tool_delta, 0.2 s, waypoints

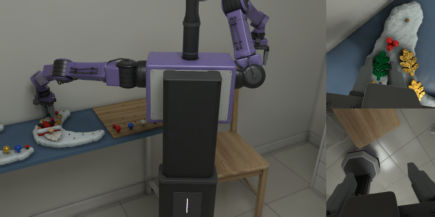R 464 584 1698, 0 100 0, 100 0 -2, 94. L -602 872 1674, 5 99 14, 94 0 -34, 29. Base. Camera 927, 0 45 89, 100 -1 0

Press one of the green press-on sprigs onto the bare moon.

R500501501 L498500510500500500472 B500500500
